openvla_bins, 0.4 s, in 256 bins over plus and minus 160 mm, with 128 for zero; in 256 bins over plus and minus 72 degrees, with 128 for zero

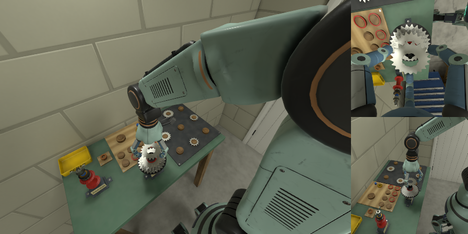R -95 125 525, -7 73 68, 3 68 -73, 77, tips 0 -45 148, 41 24 147, -41 24 147. Base. Camera 645, 0 -70 -71

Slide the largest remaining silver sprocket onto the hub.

125 146 143 128 127 128 112 128 128 128 128 128 128 128 128 128 128 128 128
